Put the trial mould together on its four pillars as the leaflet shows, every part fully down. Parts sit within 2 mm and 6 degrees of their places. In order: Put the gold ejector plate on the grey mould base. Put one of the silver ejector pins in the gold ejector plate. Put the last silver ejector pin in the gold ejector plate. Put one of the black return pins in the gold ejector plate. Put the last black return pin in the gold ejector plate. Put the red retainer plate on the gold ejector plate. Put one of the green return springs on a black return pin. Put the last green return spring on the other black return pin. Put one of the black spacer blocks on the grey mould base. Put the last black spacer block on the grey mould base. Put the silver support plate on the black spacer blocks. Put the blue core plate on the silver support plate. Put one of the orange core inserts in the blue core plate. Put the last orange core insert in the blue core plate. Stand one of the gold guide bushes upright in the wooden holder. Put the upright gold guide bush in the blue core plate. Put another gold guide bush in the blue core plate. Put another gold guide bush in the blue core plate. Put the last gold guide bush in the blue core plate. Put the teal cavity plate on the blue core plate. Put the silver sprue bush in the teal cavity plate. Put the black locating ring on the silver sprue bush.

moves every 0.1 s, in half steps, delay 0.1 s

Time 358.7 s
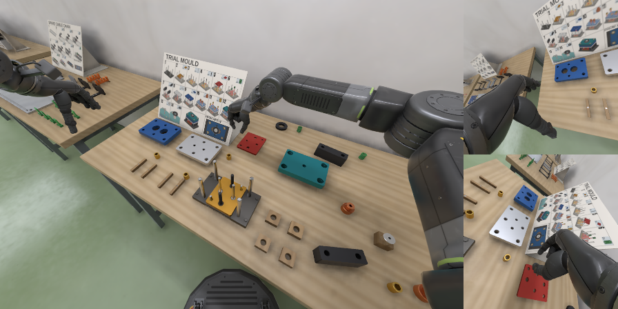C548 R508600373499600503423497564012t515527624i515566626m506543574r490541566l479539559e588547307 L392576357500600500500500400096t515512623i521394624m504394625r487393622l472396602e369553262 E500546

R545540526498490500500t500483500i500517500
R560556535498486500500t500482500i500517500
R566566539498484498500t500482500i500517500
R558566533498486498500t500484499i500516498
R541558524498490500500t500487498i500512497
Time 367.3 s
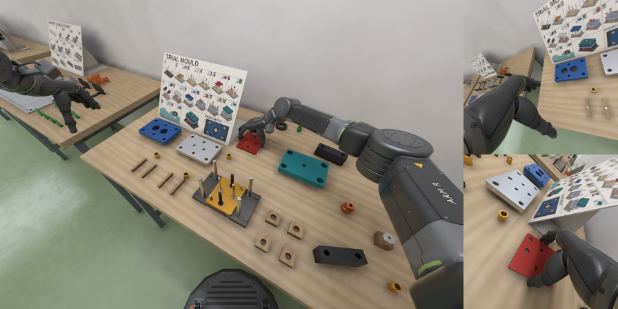C548 R524628384499600501415499552087t514497624i524599625m506600625r490542558l476550588e585567308 L392576357500600500500500400096t515512623i521394624m504394625r487393622l472396602e369553263 E500546

Rl501503503
Rl501502503
Rl501502503
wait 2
R502498498
R502494498
R502486498
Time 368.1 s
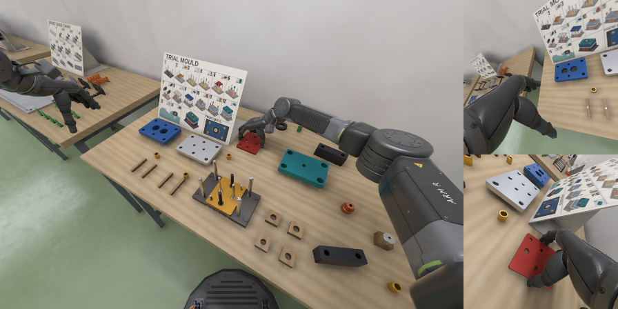C548 R524628384499600501415499552087t514497624i524599625m506600625r490542558l476556595e585567307 L392576357500600500500500400096t515512623i521394624m504394625r487393622l472396602e369553263 E500546

R500472500
R500448498l500502502
R498430492
R491418472l500502502e526452495
R480420449500498500500m499490501l500502502e536448488
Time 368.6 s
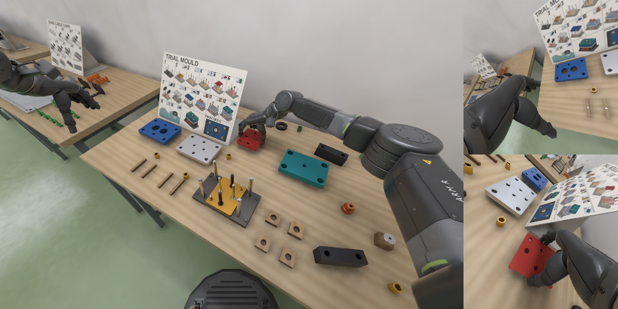C548 R524622384499600501415499552087t514498624i524600625m506601626r490542558l476557596e587563307 L392576357500600500500500400096t515512623i521394624m504394625r487393622l472396602e369553262 E500546

R471432425l500502502e543450482
R464446410l500502502e543458478
R462452404e535460480
R460452404e527460483
R460454404e521462485
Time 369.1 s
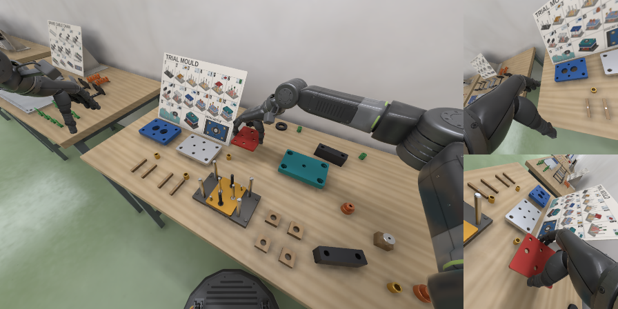C548 R517606366500600501414499551087t514498625i524600625m506601626r490542558l476560599e597552303 L392576357500600500500500400096t515512623i521394624m504394625r487393622l472396602e369553262 E500546

R459454402e515464487
R460454404500498500500e513464487
R460458404l500502502e506466492
R460458404e500462496
R460458404498498500500l500502502e492464498
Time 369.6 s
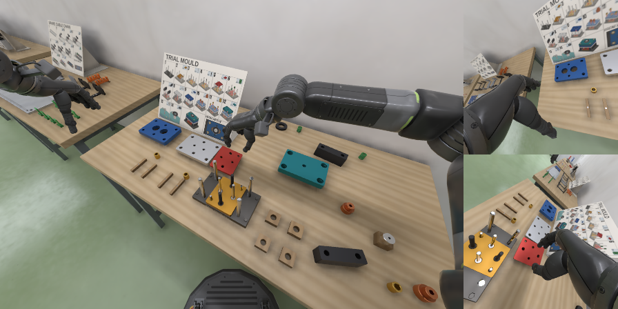C548 R508595343499600502414499551044t516528624i523583627m505591627r490542558l476561600e602542300 L392576357500600500500500400096t515512623i521394624m504394625r487393622l472396602e369553262 E500546

R462466406l500502502e488466501
R464482412l500502502
R473516431l499503502
R482542455l499503502
R493554476l499503502
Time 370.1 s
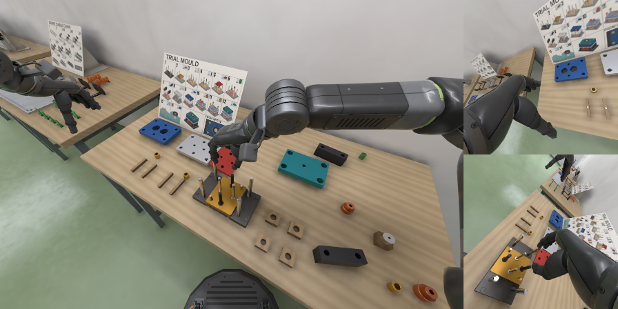C548 R499590321500600501413499550043t516529624i523583627m505591627r490542558l476565604e599536300 L392576357500600500500500400096t515512623i521394624m504394625r487393622l472396602e370553263 E500546

R498548490l500503501
R502536496l500503501
R502520498l500503501
R502508498
Rl500503501
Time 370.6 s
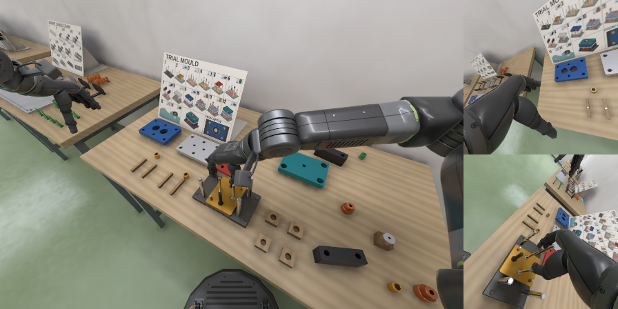C548 R498600318500600501413499550043t516529624i523583627m505591627r490542558l475570606e598542302 L392576357500600500500500400096t515512623i521394624m504394625r487393622l472396602e369553263 E500546

hold
Rl499503501
hold
Rl499502501
Rl500502501
Rl500502501
Rl500503501
Rl499503500
Rl499504500
Rl499504500
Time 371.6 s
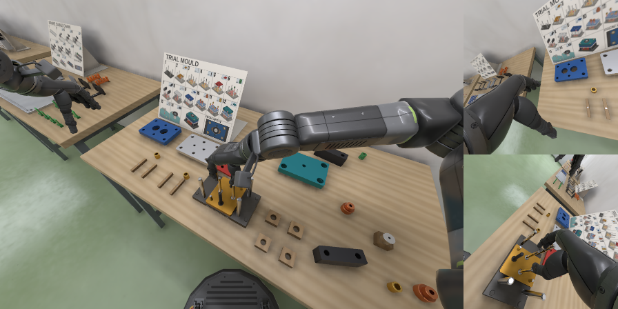C548 R498601318500600501413499550043t516529624i523583627m505591627r490542558l473578609e598542302 L392576357500600500500500400096t515512623i521394624m504394625r487393622l472396602e369553263 E500546

Rt499482500i501500498m501492498r500499508l502485498
R502490498t499477500i501506498m501498498l507459477
R502480500t499474500i500512499m501505499r500499506l506462455
R505460512502498504500t500479500i500513500m500514500r500500502l503480457
R505452528502498506500t500482499i500515500m500516500l500498475e510478490 Le500500500
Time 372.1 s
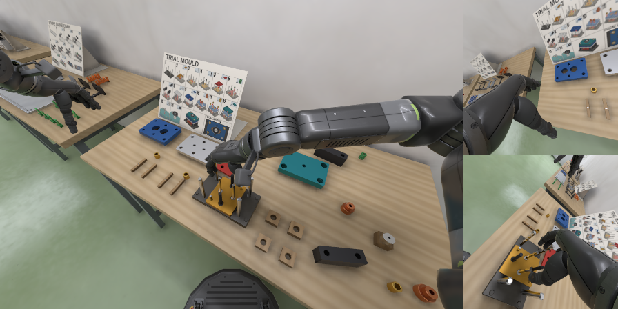C548 R498598318499600501413499550072t515504625i524591625m506591625r490540565l479538574e598541302 L392576357500600500500500400096t515512623i521394624m504394625r487393622l472396602e369553263 E500546

R511470558507498512500t500487498i500512499m500513500e514496489
R512502584509496516500
R515524599509496518500l500500499
R515532603511496518500i500501500
R514538597511496518500
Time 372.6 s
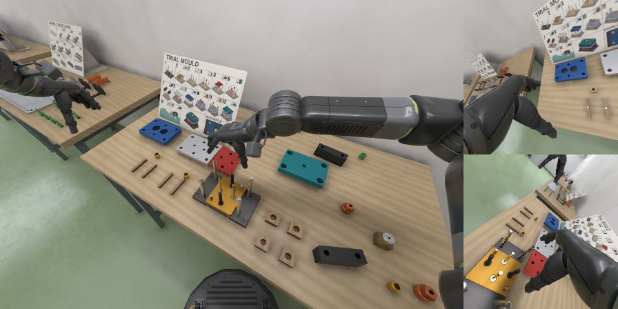C548 R499596337488599506413487547096t515488623i524605624m506606625r490540566l478539560e601544301 L392576357500600500500500400096t515512623i521394624m504394625r487393622l472396602e369553263 E500546

R514546583511496518500
R511558566509496514500e492552506
R508568546506498510500e488548507
R505570526
R503560512
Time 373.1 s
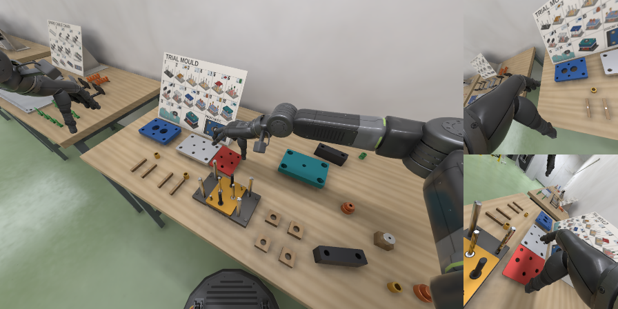C548 R500610354477597511414474543096t515487623i524604625m506607625r490540566l478539560e600556302 L392576357500600500500500400096t515512623i521394624m504394625r487393622l472396602e369553262 E500546

R502542502502500502500
R502524498
hold
hold
R502498498
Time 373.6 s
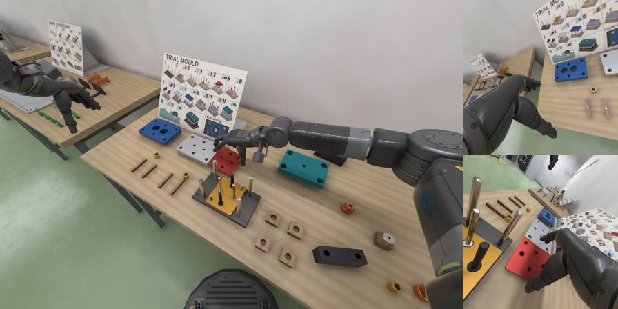C548 R500618355476596512414473543096t515487623i524604625m506607625r490540566l478539560e599563302 L392576357500600500500500400096t515512623i521394624m504394625r487393622l472396602e369553262 E500546

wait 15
R498506500
R496516500500498498500
R494526500
R494528502
R494524502
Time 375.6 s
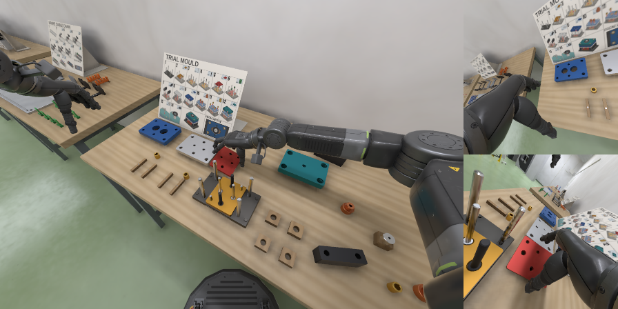C548 R499621356477597511413474542096t515487623i524604625m506607625r490540566l478539560e597564302 L392576357500600500500500400096t515512623i521394624m504394625r487393622l472396602e369553262 E500546

R496516500
hold
hold
R502500498
hold
hold
